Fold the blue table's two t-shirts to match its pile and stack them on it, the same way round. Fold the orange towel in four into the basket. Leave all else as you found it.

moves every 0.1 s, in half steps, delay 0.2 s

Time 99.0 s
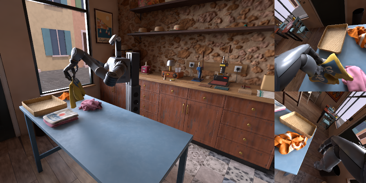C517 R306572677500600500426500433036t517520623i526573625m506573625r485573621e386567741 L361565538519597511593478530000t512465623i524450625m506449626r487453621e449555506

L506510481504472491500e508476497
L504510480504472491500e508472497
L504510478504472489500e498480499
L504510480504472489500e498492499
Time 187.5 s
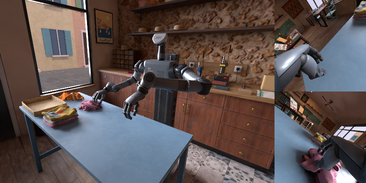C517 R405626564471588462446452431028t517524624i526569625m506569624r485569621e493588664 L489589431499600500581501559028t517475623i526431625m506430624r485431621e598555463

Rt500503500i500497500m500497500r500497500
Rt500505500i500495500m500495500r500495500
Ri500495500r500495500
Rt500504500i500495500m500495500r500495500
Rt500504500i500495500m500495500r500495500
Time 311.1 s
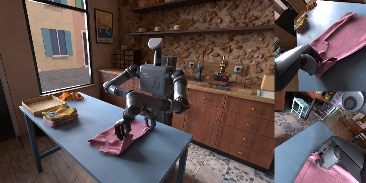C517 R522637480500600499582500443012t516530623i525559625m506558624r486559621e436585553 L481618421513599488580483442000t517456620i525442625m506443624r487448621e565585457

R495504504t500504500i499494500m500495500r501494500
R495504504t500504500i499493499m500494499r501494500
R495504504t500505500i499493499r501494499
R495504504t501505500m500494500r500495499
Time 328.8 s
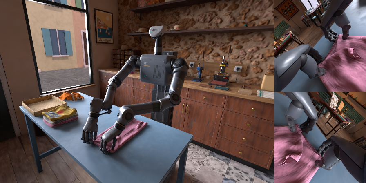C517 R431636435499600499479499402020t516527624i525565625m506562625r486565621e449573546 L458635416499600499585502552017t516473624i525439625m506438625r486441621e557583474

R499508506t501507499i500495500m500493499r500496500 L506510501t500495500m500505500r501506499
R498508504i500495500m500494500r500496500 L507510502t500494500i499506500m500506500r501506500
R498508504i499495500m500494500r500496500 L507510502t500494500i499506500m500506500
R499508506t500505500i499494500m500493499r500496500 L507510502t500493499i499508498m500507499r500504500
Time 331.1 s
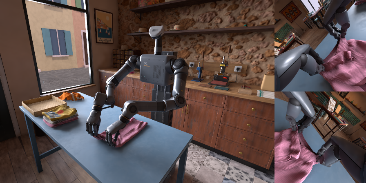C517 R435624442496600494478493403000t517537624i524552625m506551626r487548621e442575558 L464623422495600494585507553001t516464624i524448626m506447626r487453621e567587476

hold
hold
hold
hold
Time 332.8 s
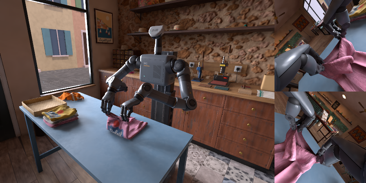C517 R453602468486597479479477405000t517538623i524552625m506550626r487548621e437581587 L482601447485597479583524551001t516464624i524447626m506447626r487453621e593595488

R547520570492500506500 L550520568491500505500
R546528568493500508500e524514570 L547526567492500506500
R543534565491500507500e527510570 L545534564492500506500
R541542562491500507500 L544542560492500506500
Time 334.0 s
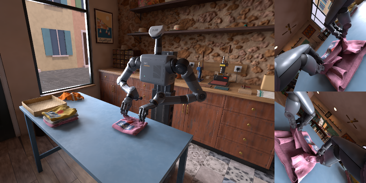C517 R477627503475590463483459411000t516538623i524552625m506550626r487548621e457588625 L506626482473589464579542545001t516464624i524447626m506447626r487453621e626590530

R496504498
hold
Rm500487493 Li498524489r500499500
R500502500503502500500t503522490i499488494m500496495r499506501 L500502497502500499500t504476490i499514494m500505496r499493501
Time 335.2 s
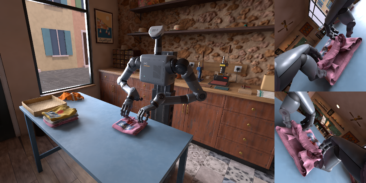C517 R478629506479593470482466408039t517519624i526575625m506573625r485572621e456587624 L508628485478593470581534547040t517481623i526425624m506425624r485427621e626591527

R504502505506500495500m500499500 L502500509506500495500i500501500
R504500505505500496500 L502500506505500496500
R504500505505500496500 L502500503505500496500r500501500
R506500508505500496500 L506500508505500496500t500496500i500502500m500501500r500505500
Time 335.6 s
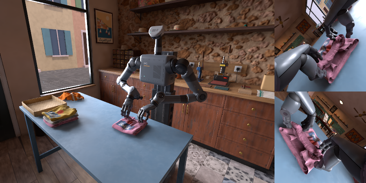C517 R479630507483595475480472406037t517521624i526574624m506573625r485573621e455587624 L508628487482595475582529549036t517480623i526427625m506427624r485427621e626591526

R508500514506500498500e494494502 L511500514505500496500t500493499i500503499m500502499
R516500523508500497500e495492506 L516500523506500495500t500501500i500499500m500500501r500498500
R520500530508500494500 L520500530508500494500i500499500m500499500
R522502531509500493500 L523500530509500493500
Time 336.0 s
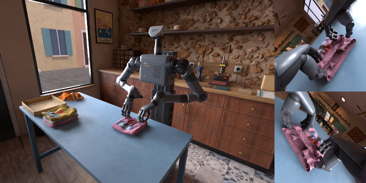C517 R481630509485597479480476405036t517521624i526574624m506573625r485573621e454586624 L510628489484596479583524550030t517475623i526429624m506428624r485431621e627590526

R522500531509500493500 L522500531509500493500r500499500
R522502531511500494500 L522502531509500493500
R522502531509500495500 L520500530509500495500
R518500524506500495500 L518500524506500495500
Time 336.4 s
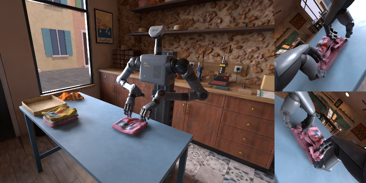C517 R486630517491599487479485403036t517521624i526574624m506573625r485573621e455585628 L516629497490599486584516552036t517480623i526427624m506427624r485427621e630587529

R513500517505500496500 L513500517505500496500
R507500509503500498500 L507500509503500498500
hold
hold
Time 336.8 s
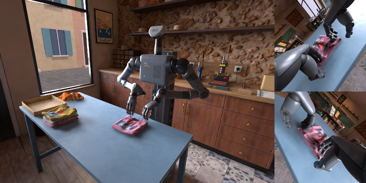C517 R490630522494599490478489403036t517521624i526574624m506573625r485573621e456584630 L519629501493599490584512552036t517480623i526427624m506427624r485427621e632585531

hold
hold
R500498500
R499490498e495488496 L500490500e501490492
R499474498e495470496 L500472500e501474492
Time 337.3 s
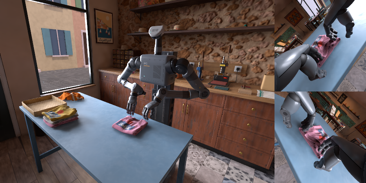C517 R490630522494599490478489403036t517521624i526574624m506573625r485573621e456584630 L519628501493599490584511552036t517480623i526427624m506427624r485427621e632585531

R500460500e497460500 L500460500e500462497
R501458502e500458500 L500460500e500460500
R501466502e500462500 L500466500e500462500
R500482500e500478500 L500482500e498478501
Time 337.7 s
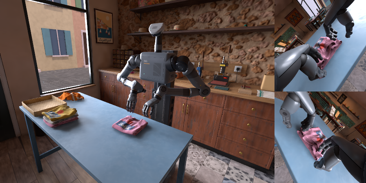C517 R489622522494599490478489403036t517521624i526574624m506573625r485573621e455577629 L519621501493599490584511552036t517480623i526427624m506427624r485427621e632578530

Re500494500
L500500500
hold
hold
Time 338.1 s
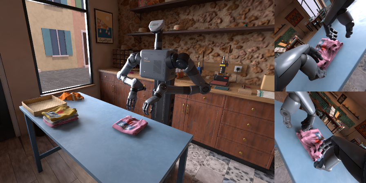C517 R489620522494599490478489403036t517521624i526574624m506573625r485573621e455574629 L519619501493599490584511552036t517480623i526427624m506427624r485427621e632575530

R491496485502500499500t500498500i500501501m500502500r500502500 L489496486502500499500t500502500i500498500m500498500r500498500
R479492466505500496500 L475492468505500496500
R467490445508500494500i500501500 L458490449506500495500
R458488429508502494500 L450490435508498494500
R456490423508502494500 L446492430509498493500
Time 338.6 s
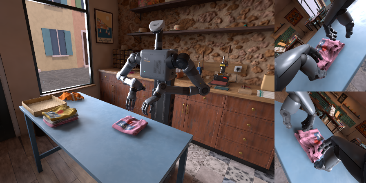C517 R485619515496600494478493403039t517519624i526574625m506574625r485575621e453576622 L514617495495600493585508553039t517481623i526426624m506425624r485425621e626581524

R456494423509502493500 L446494430509498493500
R457496425509502493500 L447496432508498494500
R457498425508500494500e476498423 L447498432509498495500
R457506425506500495500e478494426 L447506432509500495500
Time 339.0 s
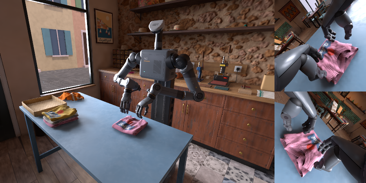C517 R476618498501600501476501403039t517519624i526575625m506575625r485575621e448579605 L502616480500600500584499554040t517482623i526425624m506425624r485425621e609589510

R458514426506502495500 L447516432506500495500
R458522429506502495500 L449524434505498496500
R460526432505502496500 L454528437505498496500
R468524446503502498500 L464524450503498498500
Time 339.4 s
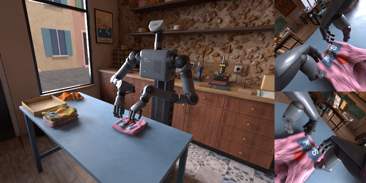C517 R466621482505600507476508403039t517519624i526575625m506575625r485575621e444578589 L491619465504600506583493555040t517482623i526425624m506425624r485425621e594590499

R479518463502502499500 L475518464502498499500
R491510482 L488510484
R498502497500500500500 L498502497500500500500
hold
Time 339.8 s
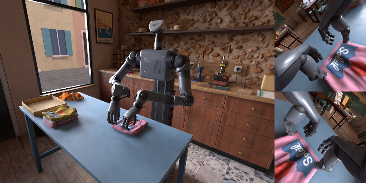C517 R461625473507599509475511404039t517519624i526575625m506575625r485575621e445578581 L485623457506599509583490555040t517482623i526425624m506425624r485425621e586590494

hold
R500524500 L503524498
R499544498 L505546496
R500552500 L505552496
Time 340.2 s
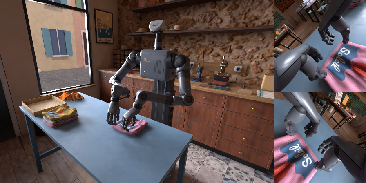C517 R461627473507599509475511404039t517519624i526575625m506575625r485575621e445578581 L485625457506599509583490555040t517482623i526425624m506425624r485425621e587590495

R498548501 L503548498
R498530501 L503530500
hold
hold
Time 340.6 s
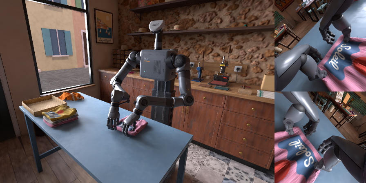C517 R461636473507599509475511404040t517518624i526575625m506575625r485575621e447580581 L486635456506599509583490555040t517481623i526425624m506425624r485425621e588590496

L502502499
Rt499500500 Lt500500501
R500504500 L500504500
R500506500t499500499 L500506500t499501501
hold
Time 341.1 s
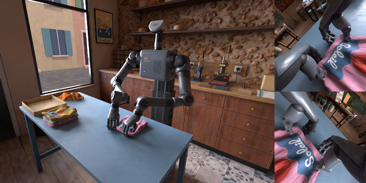C517 R461636473507599509475511404040t517518624i526575625m506575625r485575621e448580581 L486635456506599509583490555039t517481624i526425624m506425624r485425621e588590496

Rm500501500
Rt499501500
hold
Rt500503500i500497500m500498500r500497500 Lt500497499i500502500m500502500r500503500
R500506503t500505500i500495500m500495500r500495500 L503506500t500494499i500504500m500505500r500505500
R499506506 L504506502r500505500
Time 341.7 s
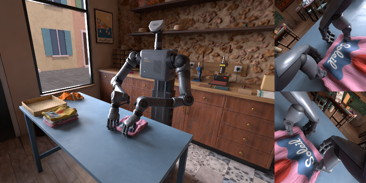C517 R461636473507599509475511404040t517518623i526574625m506574624r485575621e448580581 L486635456506599509583490555039t517481624i526426624m506425624r485425621e587590496

R501506507i500495500m500495500r500495500 L504504502t500496500i500504500m500505500r500505500
R499506506t500504500i500495500m500495500r500495500 L504506502t500496500i500504500m500505500r500505500
R499506506i500495500m500495500r500495500 L504506502i500504500r500505500
R499506506t500504500i500495500m500495500r500495500 L504506502t500496500i500504500m500505500r500505500
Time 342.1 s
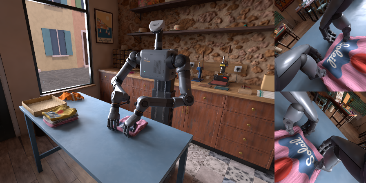C517 R461636474507599509475511404029t517522623i525567625m506567624r486567621e448580582 L487635457506599509583490555029t517477623i526431625m506432624r486433621e588590497

R501506507i499495500m500495500r500495500 L506506501t500496500i500504500m500505500r500505500
R501506507t500504500i499494500m500495500r500495500 L506506501t500496500i500505500m500505500r500505500
R499506506i499494500m500495500r500495500 L507508502t500496500i500505500m500505500r500505500
R499508506t500503501i499493500m500495500r500495500 L507508502t500496500i500505500m500505500r500505500
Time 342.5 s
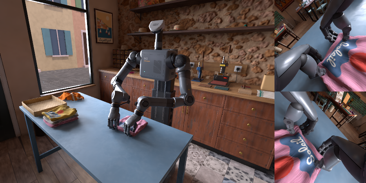C517 R462636475507599509475511404021t517525623i525563625m506562625r486562621e448580583 L487635457506599509583490555022t517474623i525434625m506436625r486438621e589590497

R501508507t500504500i499493499m500495500r500495500 L507508502t500496500i499506500m500506500r500505500e509498498
R501508507t500505500i499492499m500495500r500495500 L507508502t500495500i499506500m500506499r500506500
R501508507t500505500i499492499m500495500r500495500 L507508502t500495500i499507499m500507499r501506500
R499508508t500505500i499492499m500494500r500495500 L507510502t500495500i499508499m500506499r501506500
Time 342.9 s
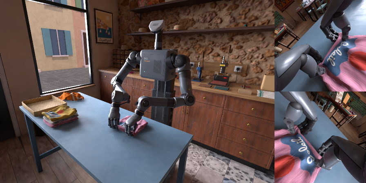C517 R462636476507599509475510404011t517529623i524557626m506555625r487555621e448580584 L488635458506599509583490555012t517470624i525439626m506442625r487445621e590590497

R500510510t500506500i499492498m500494499r500494500 L507510502t500494500i499508499m500506500r501506500
Rt500506500i500496499m500494499r501494500 L507510502t500499500i500502499m500507499
R498510507t500508498i499492497m500497498 Lm500508499
Rt502522493i499484494m500492496 Lt501484495i499512496m500506496
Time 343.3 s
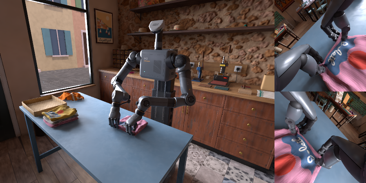C517 R462636477507599509475510404006t517531624i524554626m506552626r487550621e448580585 L489635459506599509583491555009t517469625i524442626m506445626r487451622e591590498

Rt504533486i498476490m500488494 Lt502471489i498519493m500509494
R498510504t504536483i498475488m500487493 Lt504461482i498524490m500511492
L504510499m500512494
Rm500487493 Lt505464483r500501499
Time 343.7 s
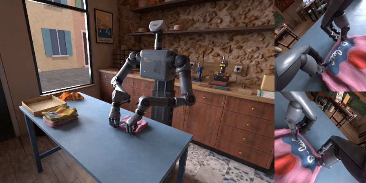C517 R463636477507599509475510404003t517533624i524552625m506552626r487548622e448580585 L489635459506599509583490555004t516466624i524445625m506446625r487451622e591590498

Ri498476488
Rm500486493
hold
Rt504535484
Ri498475488
hold
R496502505 L504502499
R498480507503500500500 L506480501503500498500
R501456507504500499500t505536483e482486499 L507456502i498523490
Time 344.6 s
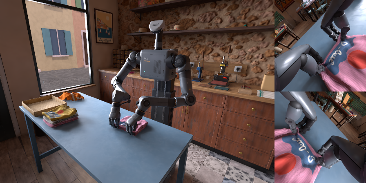C517 R463635478507599509475511404003t517533624i524552625m506552626r487548622e447580585 L489634459506599509583490555003t516465624i524444625m506446626r487451621e592590498

R501440507503500498500 L507442502502500496500
R501436507503500498500 L505438504504500495500t505464483m500513494
R501436507506500498500 L505438504
R499444506 L506448501503500498500m500514493
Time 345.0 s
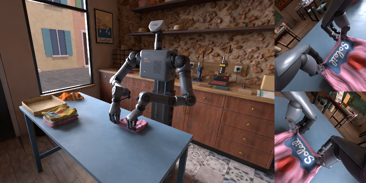C517 R464623479509599511476513404002t517533624i524552625m506552626r487548622e444578585 L490622461508599512583487555003t516465624i524445626m506446626r487451621e591590495

R498470504 L504470499i498523489
R497490502
R497496502502500499500
hold
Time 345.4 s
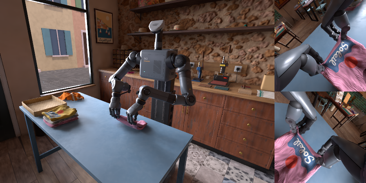C517 R464618479509599513475515404002t517533624i524552625m506552626r487548622e442576584 L491616461509599513582486555003t516465624i524445626m506446626r487451621e590589494

hold
hold
R501482507503502500500 L506482501500502497500
R505462514 L508462504502502496500
R506440518505504496500 L508438507505504496500t505463482
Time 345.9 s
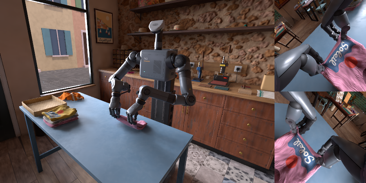C517 R464616480510598514475516404002t517533624i524552625m506552626r487548622e442576584 L491615461509599514583485554003t516465624i524445626m506446626r487451621e590589493

R506424521506506495500 L509422508506506495500
R501416517508506497500 L506416505505506494500
R494414512508504497500 L501414502505504494500
R488412507506502498500 L496414498504502495500
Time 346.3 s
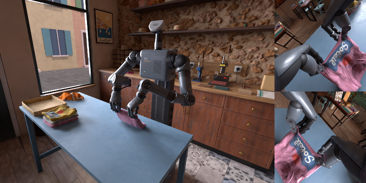C517 R466601483514598517472520406002t517533624i524552625m506552626r487548622e440574582 L492600463513598517584480551003t516465624i524445626m506446626r487451621e585587489

R484412502506500498500 L489414496502502496500
R480414500m500486493 L484414495503500498500e456460446
R475414497503500498500 L481416492503500498500e466444430
R471416492505500496500e476456466 L476418486504500495500e467432425
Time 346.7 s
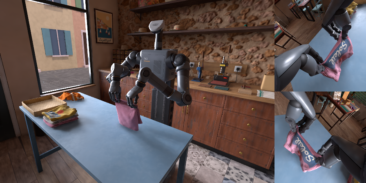C517 R463583484516597519472523407002t517533624i524552625m506552626r487548622e437568575 L489581464515597519584477549003t516465624i524445626m506446626r487451621e575582480

R468420485e464434467 L471420479e466424427
R462424477504500499500e460420471 L465426471503500498500e471418434
R458430472504500499500e467422470 L464432467503500498500e473418442
R462444474503500498500e482444473 L468446469e480428455
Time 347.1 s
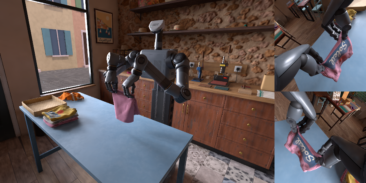C517 R457566480518596522472526408002t517533624i524552625m506551626r487548622e430556568 L483564460517596522584474548003t516465624i524445626m506446626r487451621e568566465

R471460479 L476462476502500499500e490442467
R484478489 L489480486e497468482
hold
hold
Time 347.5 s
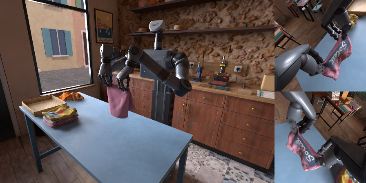C517 R451557475519595523472528408002t517533624i524552625m506551626r487548622e428548564 L477556455518596523583472548003t516465624i524445625m506446626r487451621e565554458

hold
hold
hold
R497498502
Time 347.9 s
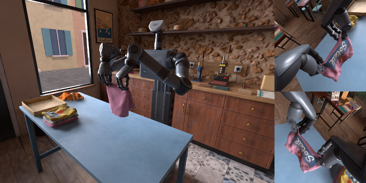C517 R451557475519595523472528408002t517533624i524552625m506551626r487548622e428548564 L478556455518596523583473548003t516465624i524445625m506446626r487451621e565554458

hold
hold
hold
hold
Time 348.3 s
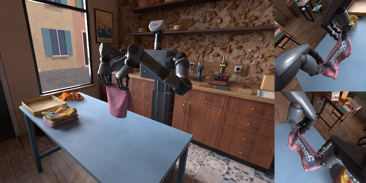C517 R451557475519595523472528408002t517533624i524552625m506551626r487548622e428548564 L478556455518596523583473548003t516465624i524445625m506446626r487451621e565554458

hold
hold
hold
hold
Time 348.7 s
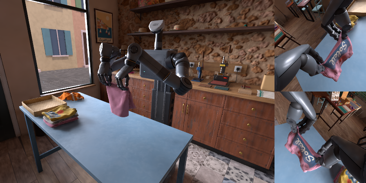C517 R451557475519595523472528408002t517533624i524552625m506551626r487548622e428548564 L477556455518596523583473548003t516465624i524445625m506446626r487451621e565554458

hold
hold
hold
hold
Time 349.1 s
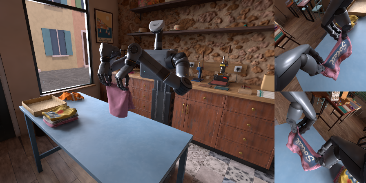C517 R451557475519595523472528408002t517533624i524552625m506551626r487548622e428548564 L478556455518596523583473548003t516465624i524445625m506446626r487451621e565554458

hold
hold
hold
hold
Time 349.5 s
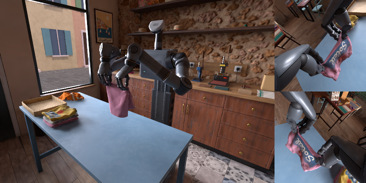C517 R451557475519595523472528408002t517533624i524552625m506551626r487548622e428548564 L478556455518596523583473548003t516465624i524445625m506446626r487451621e565554458

B500500499
B500500495
B500500488
B500500480
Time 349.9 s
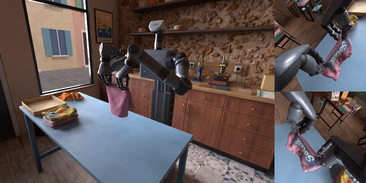C517 R451557475519595523472528408002t517533624i524552625m506551626r487548622e428548564 L477556455518596523584473547003t516465624i524445625m506446626r487451621e565554458

B500500473
R494498505 B500500467
R494498505 L500498500 B500500461
B500500456
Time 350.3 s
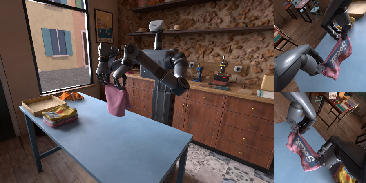C517 R445557481521595522466528410002t517533624i524552625m506551626r487548622e427547573 L470556460520596522586473542003t516465624i524445625m506446626r487451621e556554457

B500500450
B500500445
R498498506 L500500500 B500500440
B500500435
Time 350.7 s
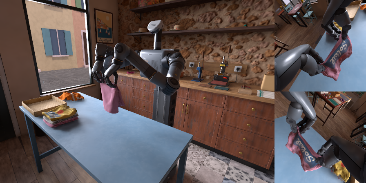C517 R431557500524595518452528417002t517533624i524552625m506551626r487548622e429548591 L453556474523596518592473528003t517465624i524445626m506446626r487451621e538554457

Rt505536483 B500500431
R497498505 B500500427
B500500423
B500500420
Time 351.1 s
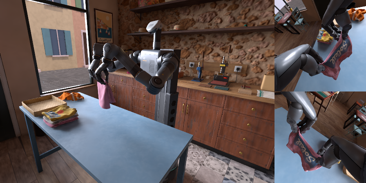C517 R420557522527595514438528427002t516533624i524552625m506552626r487548622e435548615 L437556493526596514596473511003t517465624i524445626m506446626r487451621e515554461

R499498506 B500500418
B500500417
B500500416
B500500415
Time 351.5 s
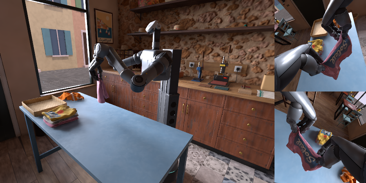C517 R412557554529595507422528444002t516533623i524552625m506552626r487548622e449548642 L421556522529596507595472487002t518465624i524445626m506446626r487452621e489554473

Rr500499499 L502500498 B500500415
B500500416
B500500417
B500500419
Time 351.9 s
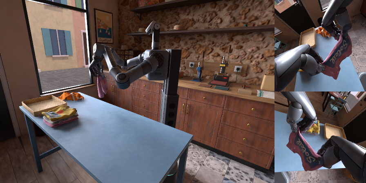C517 R412557594530595498409528468002t515533623i524552625m506552626r487549622e470548664 L412556560529596499588472461002t518465624i524445626m506447626r487452621e465554491

B500500421
B500500424
B500500428
B500500432
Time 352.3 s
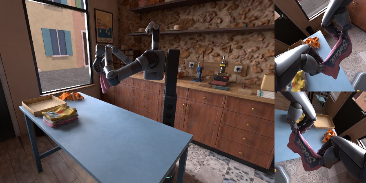C517 R421557625529595491404528491002t515534623i524552625m506552626r487549622e495548680 L413556593528596492576472441002t518465624i524445626m506447626r487452621e448554513

B500500436
B500500440
R503498501 L498498495 B500500446
B500500452
